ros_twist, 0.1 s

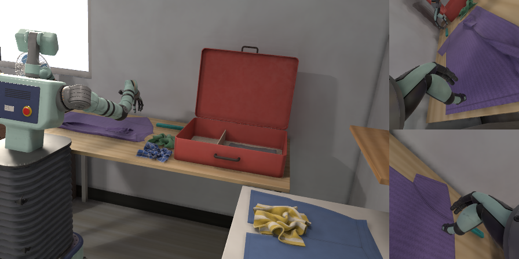R 714 -265 116, 1 0 -100, 98 -18 1, 36, tips 13 15 104, 18 64 105, 3 64 106. L 656 251 116, 1 0 -100, -37 93 0, 34, tips 13 -16 105, 18 -63 105, 4 -62 106. Base. Camera -1386 -1148 748, 93 22 -31, 25 -96 8

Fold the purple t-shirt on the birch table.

right_twist: {linear: {x: 0.019, y: -0.003, z: -0.016}, angular: {x: 0.01, y: 0.04, z: 0.00}}
right_gripper: {position: 0.037}
right_thumb: {thumb_x: 0.000, thumb_y: 0.000, thumb_z: 0.000}
right_index: {index_x: 0.000, index_y: 0.000, index_z: 0.000}
right_middle: {middle_x: 0.000, middle_y: 0.000, middle_z: 0.000}
left_twist: {linear: {x: 0.019, y: -0.002, z: -0.013}, angular: {x: 0.00, y: 0.03, z: 0.00}}
left_gripper: {position: 0.034}
left_thumb: {thumb_x: 0.000, thumb_y: 0.000, thumb_z: 0.000}
left_index: {index_x: 0.000, index_y: 0.000, index_z: 0.000}
left_middle: {middle_x: 0.000, middle_y: 0.000, middle_z: 0.000}
cmd_vel: {linear: {x: 0.000, y: 0.000}, angular: {z: 0.00}}
